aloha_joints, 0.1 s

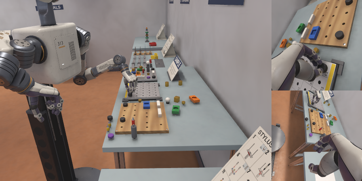R joints 62 113 -65 125 133 -67 -71, 295 -381 254, 0 1 -100, 26 97 0, 39, tips 15 20 124, 24 74 126, 6 74 125, -10 40 66, -22 39 59. L joints -25 17 30 133 51 -84 -34, 324 328 45, -1 0 -100, -88 48 0, 9, tips 15 -34 124, 24 -57 126, 6 -60 125, -10 -40 66, -21 -39 60. Torso joints 790. Base. Camera 792 -872 589, -31 87 -39, 95 31 -5
[-0.443, 0.298, 0.518, 2.322, 0.888, -1.474, -0.596, 0.09, 0.015, -0.034, 0.124, 0.024, -0.057, 0.126, 0.006, -0.060, 0.125, -0.010, -0.040, 0.066, -0.021, -0.039, 0.060, 1.078, 1.979, -1.133, 2.189, 2.329, -1.175, -1.233, 0.41, 0.015, 0.020, 0.124, 0.024, 0.074, 0.126, 0.006, 0.074, 0.125, -0.010, 0.040, 0.066, -0.022, 0.039, 0.059, 0.790, 0.000, 0.000, 0.000]

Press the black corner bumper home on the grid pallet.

[-0.448, 0.293, 0.511, 2.309, 0.882, -1.457, -0.609, 0.03, 0.015, -0.039, 0.123, 0.024, -0.055, 0.125, 0.006, -0.057, 0.125, -0.010, -0.040, 0.066, -0.021, -0.039, 0.060, 1.078, 1.978, -1.133, 2.189, 2.328, -1.174, -1.232, 0.41, 0.015, 0.019, 0.124, 0.023, 0.074, 0.126, 0.007, 0.074, 0.125, -0.010, 0.040, 0.066, -0.021, 0.040, 0.059, 0.790, 0.000, 0.000, 0.000]
